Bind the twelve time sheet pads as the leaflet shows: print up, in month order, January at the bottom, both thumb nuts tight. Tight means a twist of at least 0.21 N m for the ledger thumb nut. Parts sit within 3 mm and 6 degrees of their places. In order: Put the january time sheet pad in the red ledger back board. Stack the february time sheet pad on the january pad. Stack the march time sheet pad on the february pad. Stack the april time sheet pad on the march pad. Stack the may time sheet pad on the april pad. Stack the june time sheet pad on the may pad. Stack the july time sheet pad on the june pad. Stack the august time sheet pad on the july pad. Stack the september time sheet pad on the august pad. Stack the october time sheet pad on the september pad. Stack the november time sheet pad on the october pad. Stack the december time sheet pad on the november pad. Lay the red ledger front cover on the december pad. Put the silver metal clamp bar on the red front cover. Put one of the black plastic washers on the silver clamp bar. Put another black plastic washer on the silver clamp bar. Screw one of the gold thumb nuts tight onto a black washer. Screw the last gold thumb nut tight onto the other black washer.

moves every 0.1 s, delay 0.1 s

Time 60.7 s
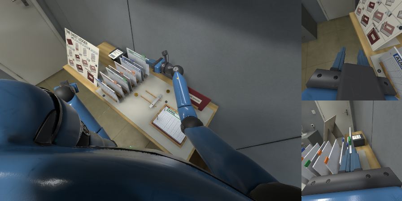C559 R498632405425519563564500577004e550632289 L379637357450558565586521547036e447653269 E517560

R552483458
R553483457
R549484459
R543487463499500502500
R536493464494500505500
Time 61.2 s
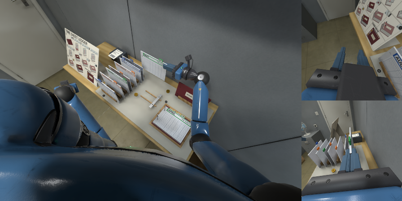C559 R525623382424518563564500577004e560643272 L379637357450558565586521547036e446653270 E517560

R529499462488501509500
R524505457481502514500
R521509453475502518500
R520511451472502520500
R520512450471502520500
